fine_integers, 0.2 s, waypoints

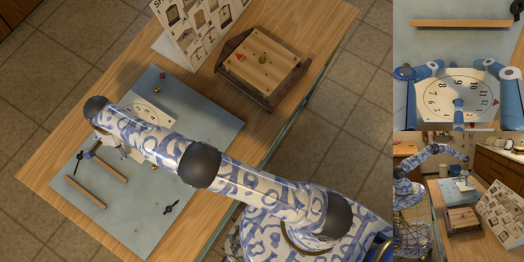R 656 102 66, 0 0 -100, 86 -51 0, 78, tips 0 -35 146, 31 18 146, -61 35 147. Base. Camera 210 279 1213, 22 -28 -93, -82 -57 -3
65625,10245,6604,-27319,-15457,-23,7816,0,-3508,14619,3068,1850,14628,-6075,3544,14657,0,0,0

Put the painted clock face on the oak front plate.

64293,6895,12604,-27338,-15470,-31,6394,0,-3328,14579,2798,1932,14584,-5536,3240,14732,22,34,-2
